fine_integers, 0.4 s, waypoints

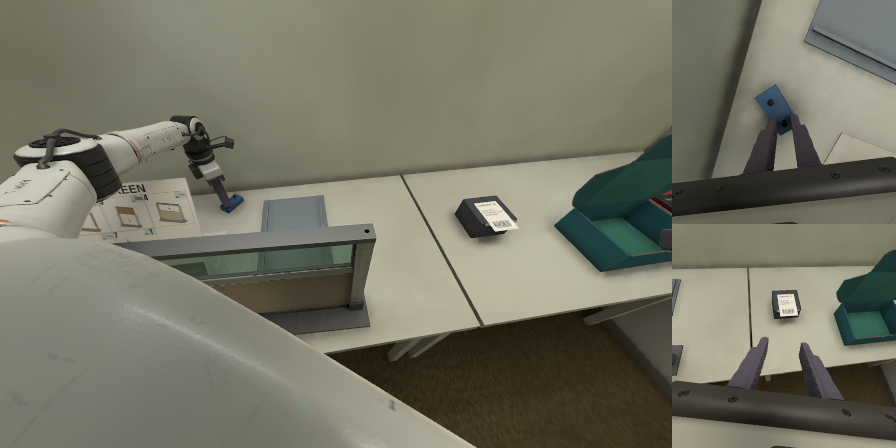R 490 -287 360, 61 25 -75, 38 -93 0, 49. L 455 639 39, 0 0 -100, -40 -92 0, 22. Base. Head 28 50. Camera 138 36 584, 57 30 -77, 47 -88 0
49012,-28731,35975,-27649,-5438,-10370,4920,45532,63936,3923,30749,-6419,14,2226,0,0,0,4872,8728

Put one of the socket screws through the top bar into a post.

48999,-28726,35985,-27648,-5440,-10373,4920,45486,63971,3919,30750,-6404,1,26,-1,1,2,4861,8728
